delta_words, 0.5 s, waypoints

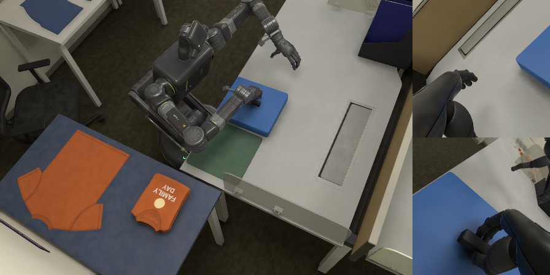R 66 1488 1075, 4 100 -1, 46 -1 89, 17, tips 16 32 124, 24 64 125, 6 64 125, -10 43 56, -22 42 51. L 246 1434 1270, 0 100 0, -77 0 63, 96, tips 15 25 115, 21 -118 116, 4 -119 117, -12 -119 114, -28 -116 93. Base. Camera 1561, -10 86 50, 99 11 0

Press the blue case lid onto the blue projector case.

R down 18 tipaway 0 close 15t501520493i498490497m500490496r500500500l500500500 L right 0t500500500i500500500m500500500r500500500l500500500 B500500500
